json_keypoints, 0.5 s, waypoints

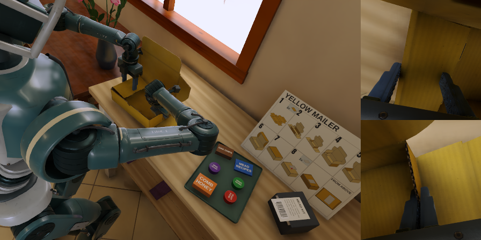R 508 -101 36, 43 0 -91, 2 -100 1, 2. L 486 118 76, 0 0 -100, 3 -100 0, 59. Base. Camera -77 -538 773, 60 36 -71, 66 -73 18
{"right": {"points": [457.2, -100.8, 144.9, 508.0, -89.6, 36.3, 508.4, -111.8, 36.4]}, "left": {"points": [486.3, 117.9, 196.5, 487.3, 78.8, 76.4, 484.9, 157.3, 76.5]}, "base": [0.0, 0.0, 0.000]}

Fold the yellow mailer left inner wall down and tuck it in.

{"right": {"points": [460.2, -100.9, 137.7, 508.2, -92.0, 27.6, 508.5, -112.0, 27.9]}, "left": {"points": [487.1, 129.1, 147.8, 487.0, 109.0, 27.9, 486.0, 148.8, 27.8]}, "base": [0.0, 0.2, 0.000]}
